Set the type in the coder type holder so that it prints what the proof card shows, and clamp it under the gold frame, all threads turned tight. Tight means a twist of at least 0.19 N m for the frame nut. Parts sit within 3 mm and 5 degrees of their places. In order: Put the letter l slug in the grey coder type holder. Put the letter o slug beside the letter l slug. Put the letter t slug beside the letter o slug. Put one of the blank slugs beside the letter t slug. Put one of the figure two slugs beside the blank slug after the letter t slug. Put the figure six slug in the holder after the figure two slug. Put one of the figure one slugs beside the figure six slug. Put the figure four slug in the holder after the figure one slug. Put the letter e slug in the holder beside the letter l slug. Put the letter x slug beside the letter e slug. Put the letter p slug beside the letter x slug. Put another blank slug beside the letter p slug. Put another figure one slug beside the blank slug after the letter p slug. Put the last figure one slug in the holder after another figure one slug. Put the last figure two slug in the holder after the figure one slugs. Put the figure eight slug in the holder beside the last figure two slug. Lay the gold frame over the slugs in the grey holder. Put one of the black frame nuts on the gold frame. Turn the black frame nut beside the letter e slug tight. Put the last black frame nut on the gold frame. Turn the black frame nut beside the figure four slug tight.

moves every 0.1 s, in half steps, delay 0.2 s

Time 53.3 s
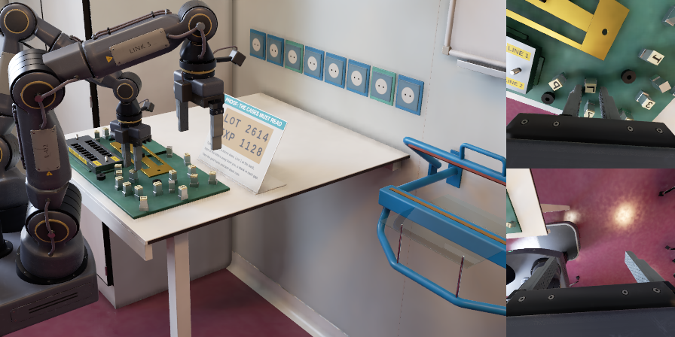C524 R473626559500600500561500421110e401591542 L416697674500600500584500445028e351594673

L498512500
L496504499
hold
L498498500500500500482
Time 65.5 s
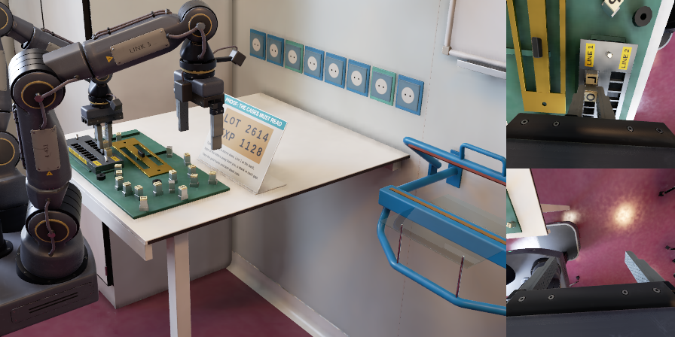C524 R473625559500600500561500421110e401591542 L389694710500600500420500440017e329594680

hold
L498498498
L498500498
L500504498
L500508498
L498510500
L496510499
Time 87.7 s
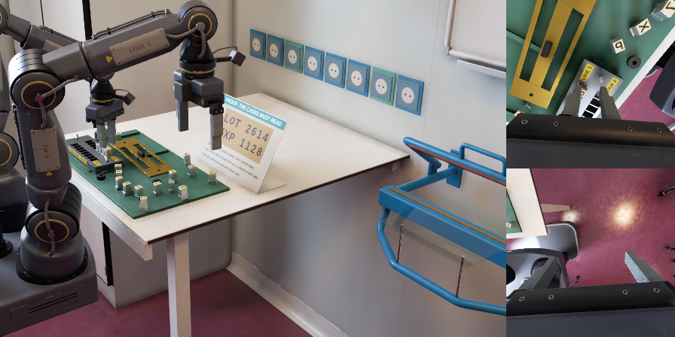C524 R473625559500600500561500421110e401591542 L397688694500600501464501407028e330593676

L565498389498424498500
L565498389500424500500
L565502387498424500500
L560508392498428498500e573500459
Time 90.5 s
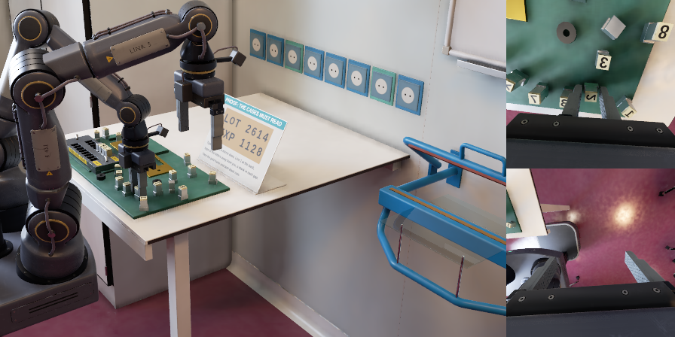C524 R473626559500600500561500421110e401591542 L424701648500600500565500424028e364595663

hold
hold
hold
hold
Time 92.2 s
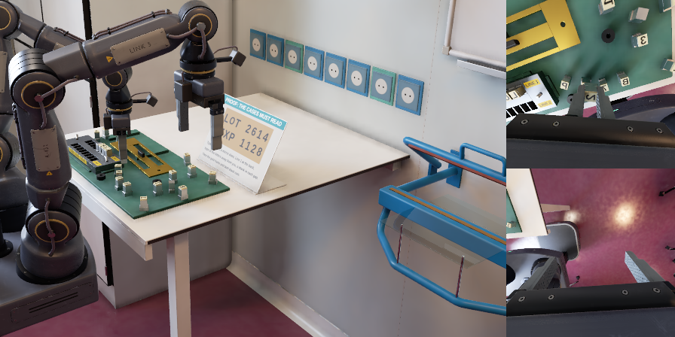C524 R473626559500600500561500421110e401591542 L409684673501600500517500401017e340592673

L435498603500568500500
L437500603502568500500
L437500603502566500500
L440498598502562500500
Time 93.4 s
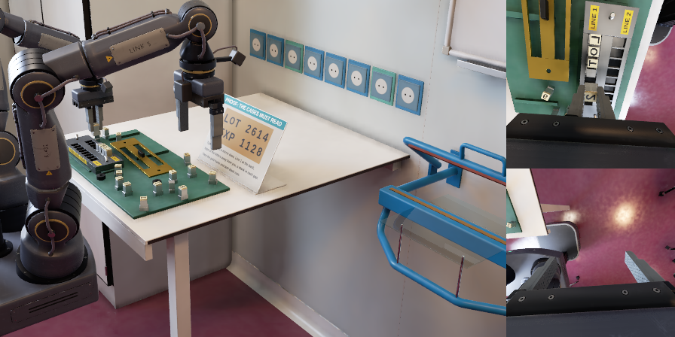C524 R473625559500600500561500421110e401591542 L380684722500600500421500439017e324593677

L498546500
L498540498
L498526498
L498514500
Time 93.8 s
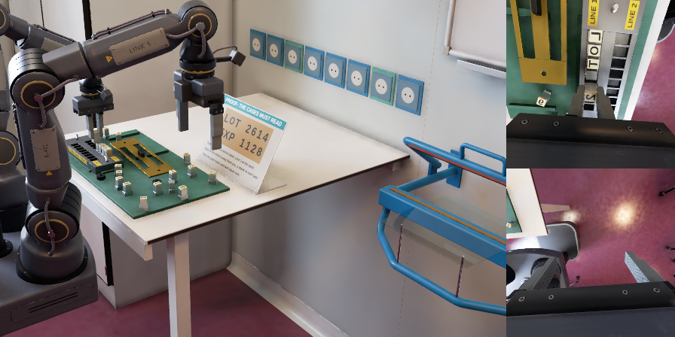C524 R473625559500600500561500421110e401591542 L379691722500600500420500440017e326594679

L498504500
hold
hold
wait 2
L500498498
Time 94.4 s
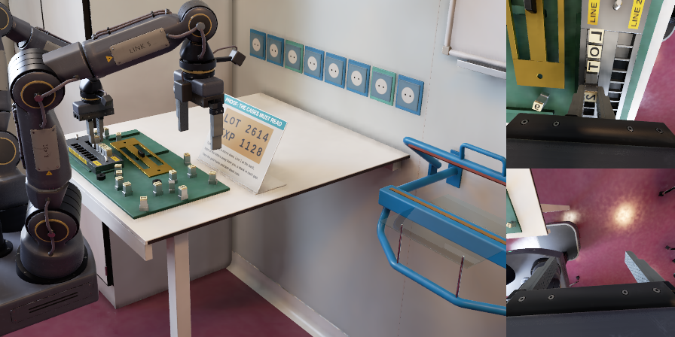C524 R473625559500600500561500421110e401591542 L379694722500600500420500440017e328594680

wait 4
L498502498
L498504498
L496508499
L496510499
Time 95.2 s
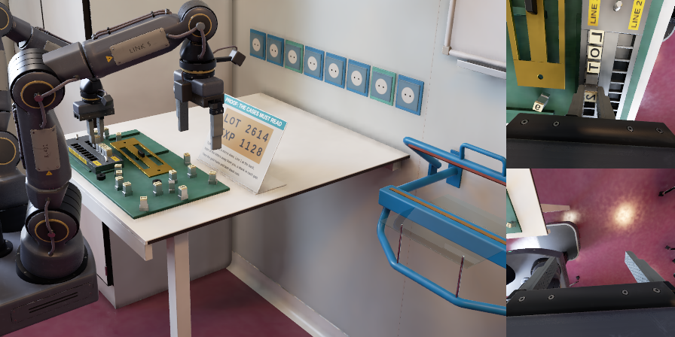C524 R473625559500600500561500421110e401591542 L380694722500600500420500440017e328594680

L498512498
L498512498
L498510500
hold
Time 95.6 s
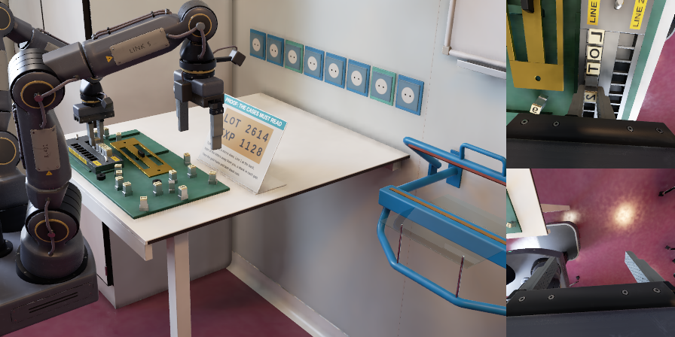C524 R473625559500600500561500421110e401591542 L380697722500600500420500440017e329595681

hold
L498500498500500500511
hold
hold
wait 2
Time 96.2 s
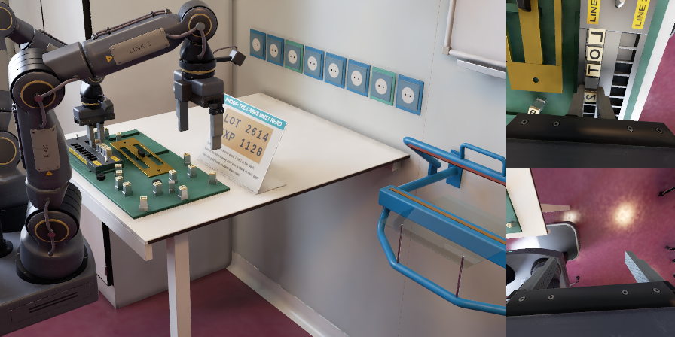C524 R473625559500600500561500421110e401591542 L380698722500600500420500439017e329595682

L498498500
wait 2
L498494500
L498476500
L500456500
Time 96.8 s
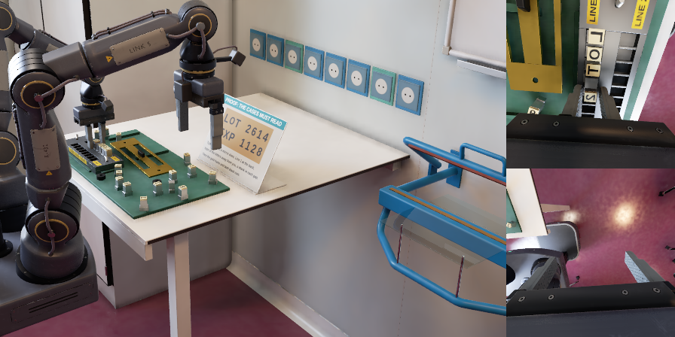C524 R473625559500600500561500421110e401591542 L380698722500600500420500440028e329595682

L502456502500494498500
L505472509500482500500
L510488524500464500500
L518496537500446500500
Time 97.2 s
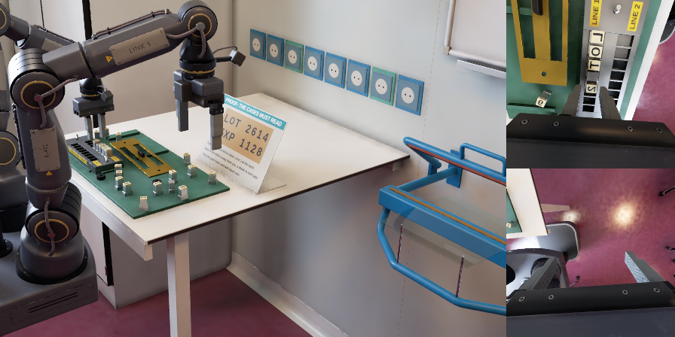C524 R473625559500600500561500421110e401591542 L380690723500600500424500435028e327594679

L524498552500424500500
L530500564500406500500
L534500568500398500500
L532502566500400500500
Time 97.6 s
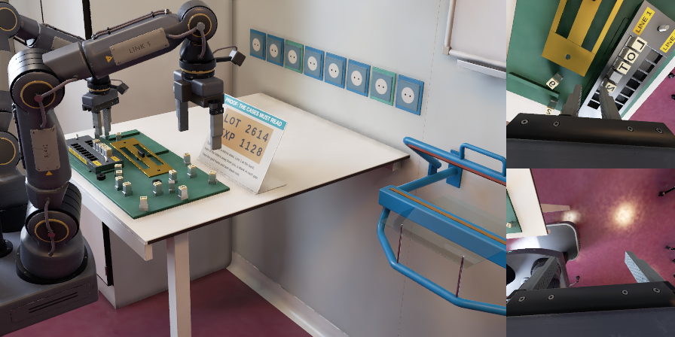C524 R473625559500600500561500421110e401591542 L385690733500600500466500406028e335596685

L526510553500418500500e555520523
L516518537502444498500e542516515
L509512520502470498500
hold
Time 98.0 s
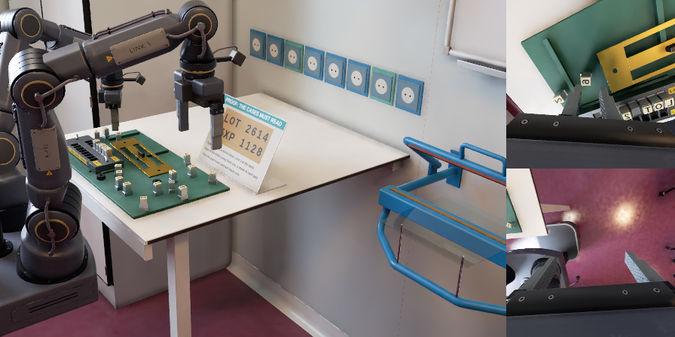C524 R473626559500600500561500421110e401591542 L391692745500600500524500403028e346600690

hold
hold
L498522498
L498542498
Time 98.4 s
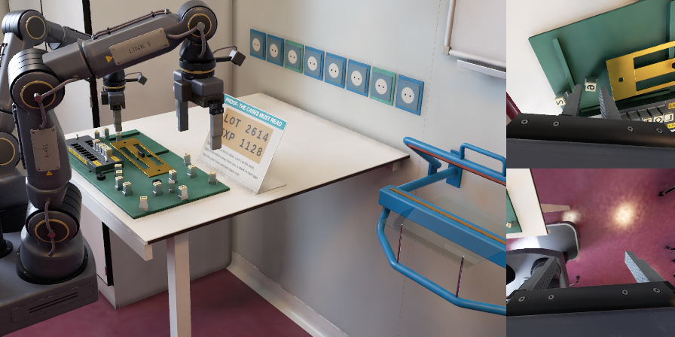C524 R473625559500600500561500421110e401591542 L392692746500600500529500404028e347601690

L498544498
L498528500
L498514498
hold
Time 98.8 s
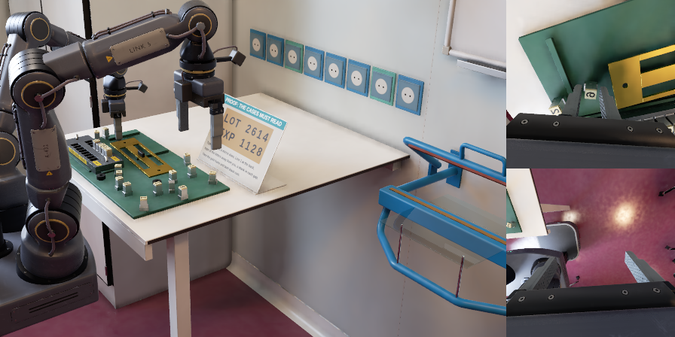C524 R473625559500600500561500421110e401591542 L391700746500600500528500404028e349602692

hold
L498498500500500500482
hold
hold
hold
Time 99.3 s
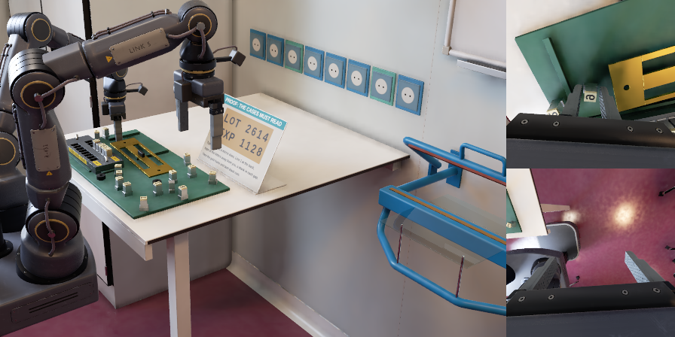C524 R473625559500600500561500421110e401591542 L391701746500600500528500404027e349603693

hold
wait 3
L498476498
L496448497500504500500
L491418491500516500500
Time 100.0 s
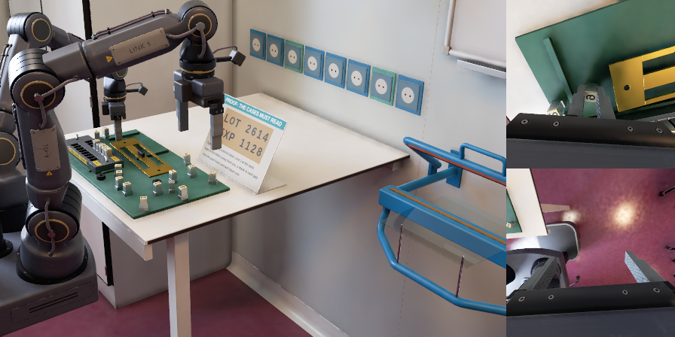C524 R473625559500600500561500421110e401591542 L391701746500600500528500404017e348602692

L487404482500532500500
L475418468500554500500
L466446458500574500500
L463476452500582502500
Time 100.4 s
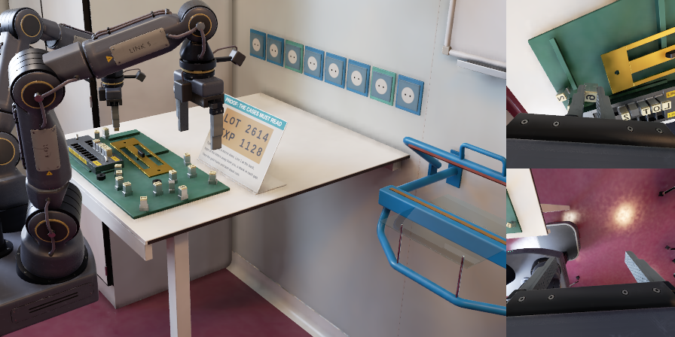C524 R473625559500600500561500421110e401591542 L390684743500600501513500401017e340597686

L463492452500582502500
L465498454500580500500
L466498458500574500500
L472498463498562500500
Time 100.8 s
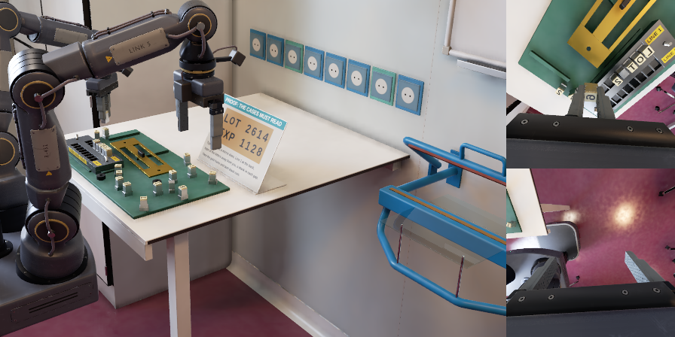C524 R473625559500600500561500421110e401591542 L382679733500600501456500410017e329594680

L478502472498548500500
L487524482500530500500
L491546491500518500500
L495556495
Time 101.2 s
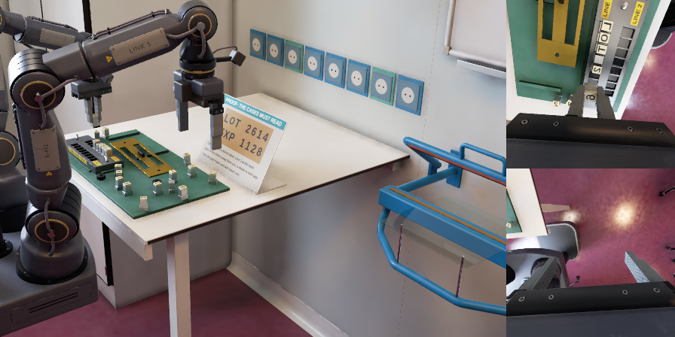C524 R473625559500600500561500421110e401591542 L378679727500600500425500433017e324593677

L496554497500502500500
L498542498
L498528500
L498514500
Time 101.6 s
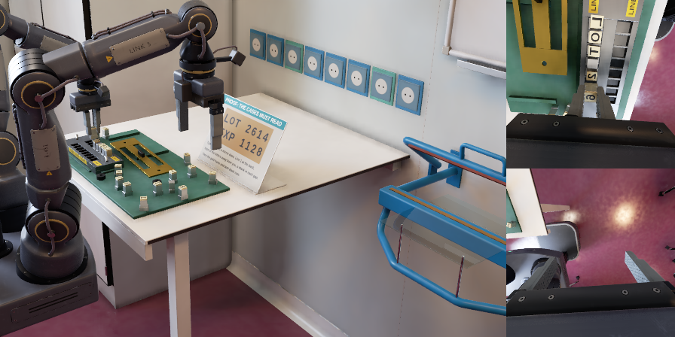C524 R473625559500600500561500421110e401591542 L377691726500600500420500440017e327594680

hold
hold
hold
hold
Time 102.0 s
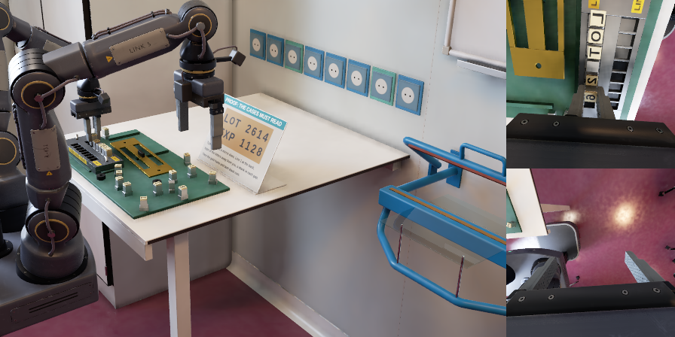C524 R473625559500600500561500421110e401591542 L377694726500600500420500440017e328594680

L500502500
L500506500
L498508500
L496510497
L498512498
L498512500
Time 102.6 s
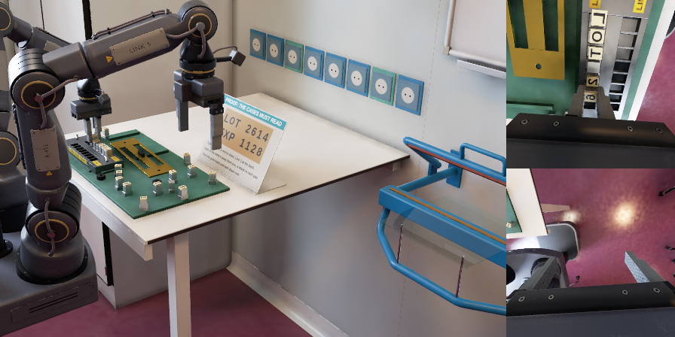C524 R473625559500600500561500421110e401591542 L377695726500600500420500440017e328595681

L498508500
L498504500
hold
hold
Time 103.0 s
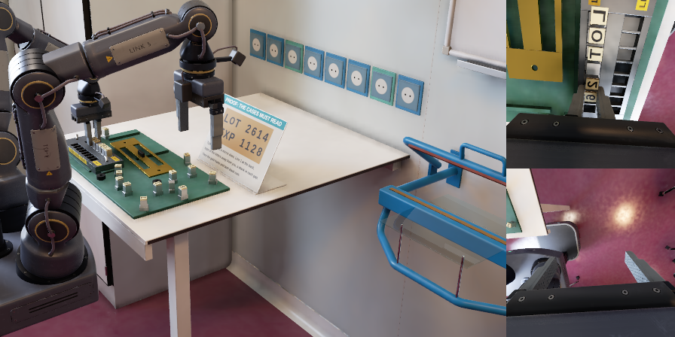C524 R473625559500600500561500421110e401591542 L377698726500600500420500440017e329595682

L498500498500500500511
hold
hold
L498498500
L498498500
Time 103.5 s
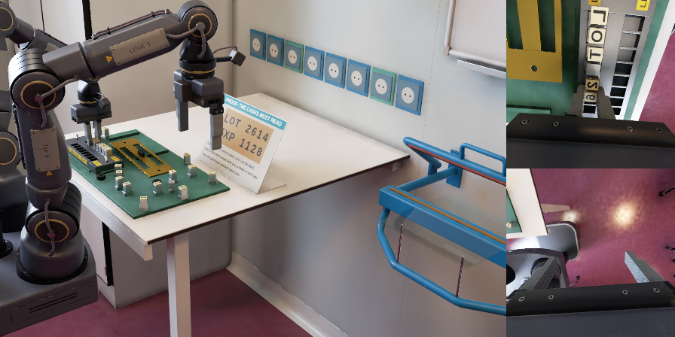C524 R473625559500600500561500421110e401591542 L377698726500600500420500440024e329595682

hold
hold
L498476500
L500454498
L507446493500496500500
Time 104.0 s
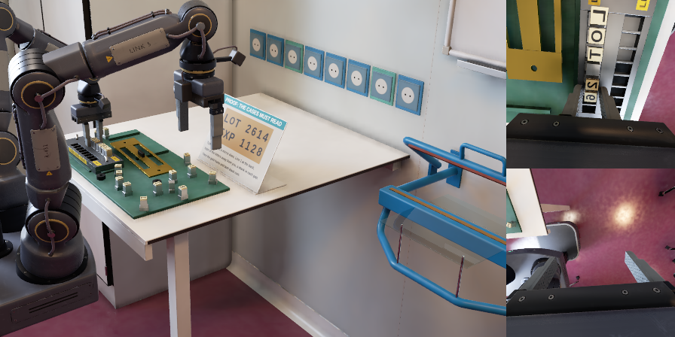C524 R473625559500600500561500421110e401591542 L377698726500600500420500440028e329595682

L515456484500490500500
L533474473500476500500
L553492458500464500500
L577500437500448500500
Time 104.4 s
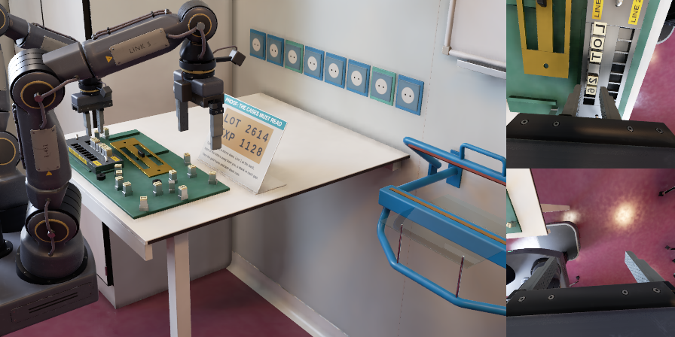C524 R473625559500600500561500421110e401591542 L380688723500600500426500433028e326594679

L593500426500438500500
L598498421500432500500
L602500419500428500500
L600500419500430498500
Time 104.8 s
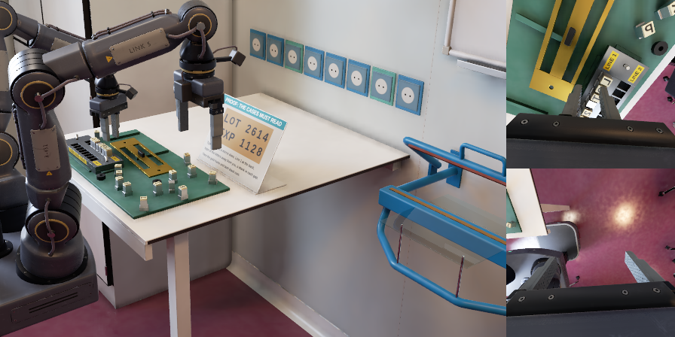C524 R473625559500600500561500421110e401591542 L396688711500600500454500411028e332594679

L600498419500430498500e580504481
L600498419500430498500e586506471
L600500421500432500500
L600508421498430498500
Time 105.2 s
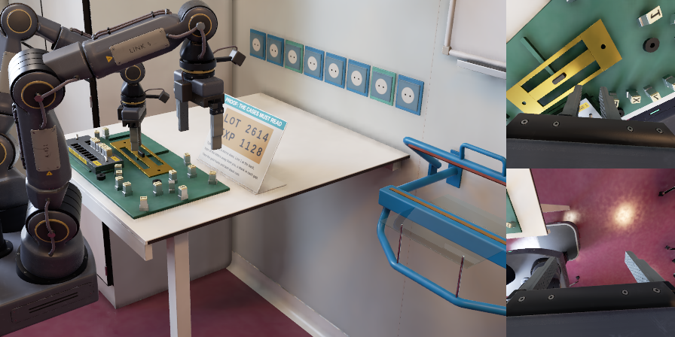C524 R473625559500600500561500421110e401591542 L420688692500600501509501400028e352595676

L595516424498432498500
L579522436500444498500
L554520456500462500500
L526512478500480498500
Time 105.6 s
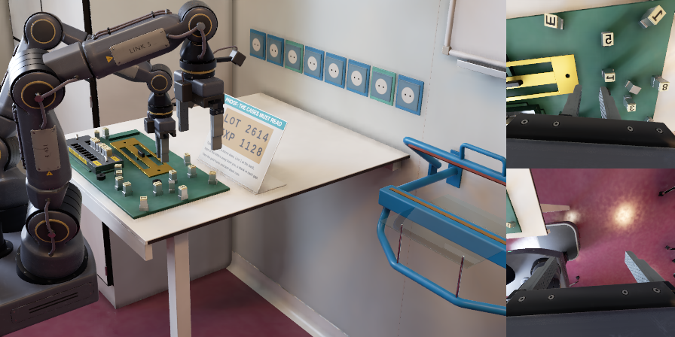C524 R473626559500600500561500421110e401591542 L438690678499600500549501413028e366598670

L507504495498492498500
hold
hold
hold
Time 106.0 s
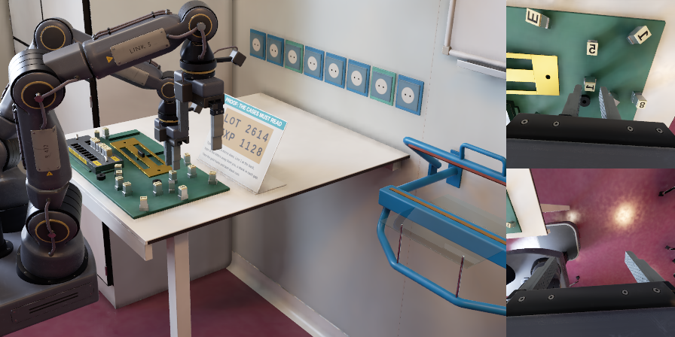C524 R473626559500600500561500421110e401591542 L444692674500600500560500420028e373600666

hold
L496498501
hold
L496500501
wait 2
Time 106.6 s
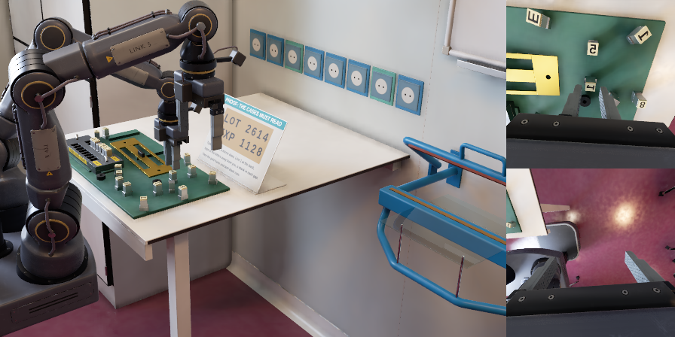C524 R473626559500600500561500421110e401591542 L443693674500600500560500420028e373600667

hold
L496520499
L496540499
L498542500
L498528502
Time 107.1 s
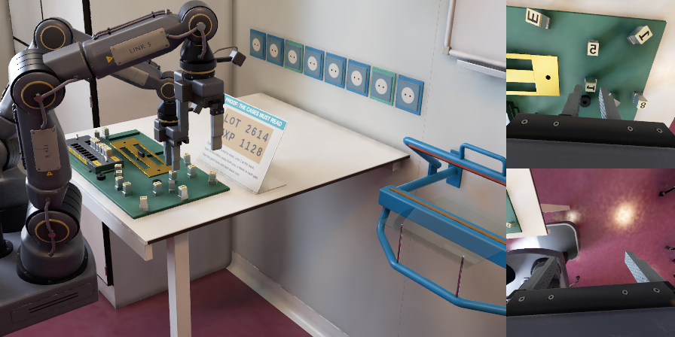C524 R473626559500600500561500421110e401591542 L443696674500600500560500420028e375601667

hold
L498502500
L498498500
L498498500500500500482
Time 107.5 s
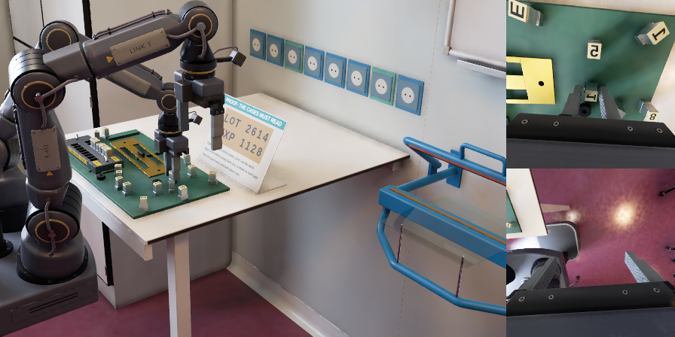C524 R473626559500600500561500421110e401591542 L443701674500600500560500420028e376602667

hold
hold
hold
hold
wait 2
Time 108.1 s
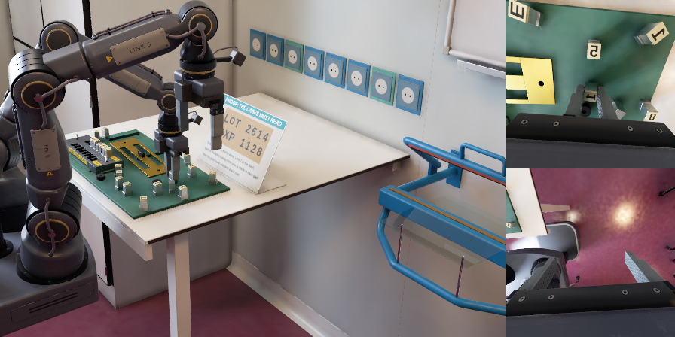C524 R473626559500600500561500421110e401591542 L443701674500600500560500420017e376602667

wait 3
L498476500
L496450501500502500500
L491420505500504498500
L482410513500510500500
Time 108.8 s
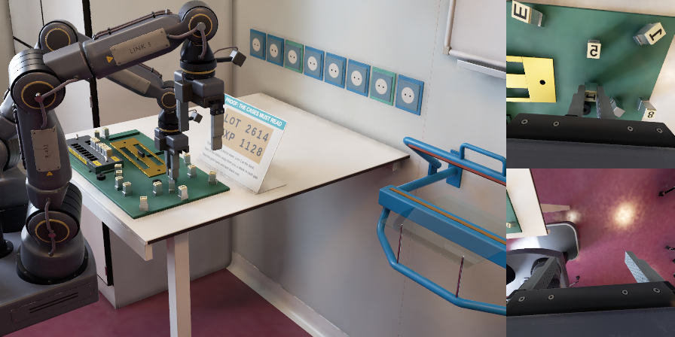C524 R473626559500600500561500421110e401591542 L443696674500600500559500420017e374601667

L466438525500520500500
L449476540500532500500
L428498557500544500500
L414500569500554500500
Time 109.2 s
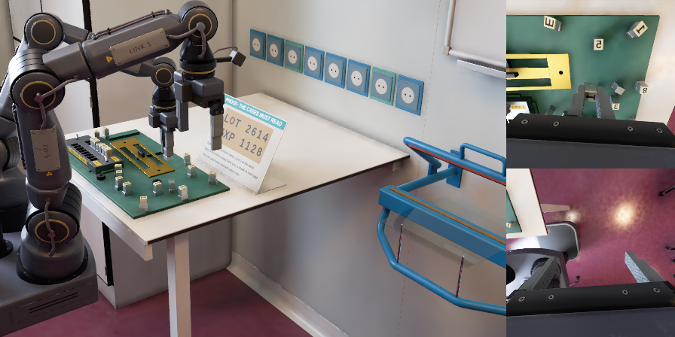C524 R473626559500600500561500421110e401591542 L439684678500600500551500414017e367598668

L407498572500558500500
L405498574500560500500
L405498574502558502500
L405500574502560502500
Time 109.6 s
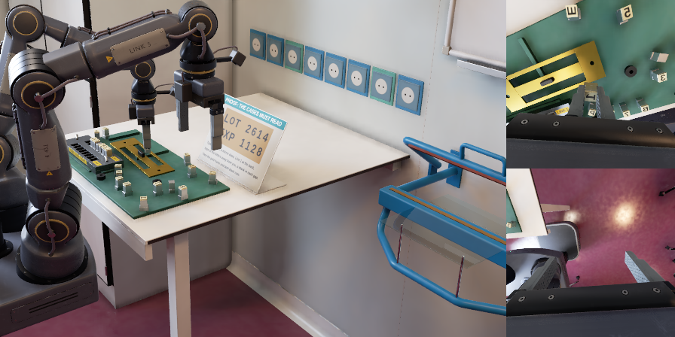C524 R473625559500600500561500421110e401591542 L419684694501600500509500400017e349594676

L403500573502560500500
L405500574500560500500
L405498576500560500500
L407498572500560502500
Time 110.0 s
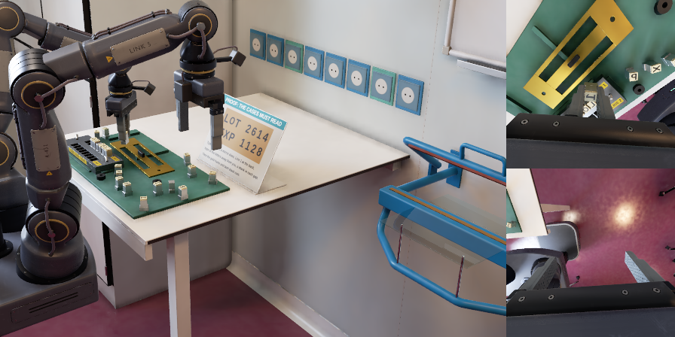C524 R473625559500600500561500421110e401591542 L400684709501600500468500405017e335593679

L412498567502556500500
L419498562502552500500
L435498550500542500500
L452498537500532500500
